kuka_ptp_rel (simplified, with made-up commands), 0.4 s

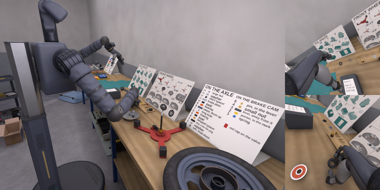R joints 25 29 -37 93 50 -56 9, 535 -92 -3, -12 28 -95, 88 47 3, 28, tips 16 17 106, 16 77 107, 6 44 74, -10 40 66, -21 39 60. L joints 81 38 -60 106 56 -97 57, 572 148 320, 0 0 -100, -100 0 0, 96, tips 15 12 123, 21 -106 124, 4 -106 125, -13 -107 122, -28 -104 102. Torso joints 714. Base. Camera -176 -1019 523, 63 70 -34, 75 -66 2

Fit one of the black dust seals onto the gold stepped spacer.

R: GRIP(21.6)
R: SET_thumb({thumb_x 0.6, thumb_y 5.2, thumb_z 0.1})
R: SET_index({index_x 0.0, index_y -5.1, index_z 0.0})
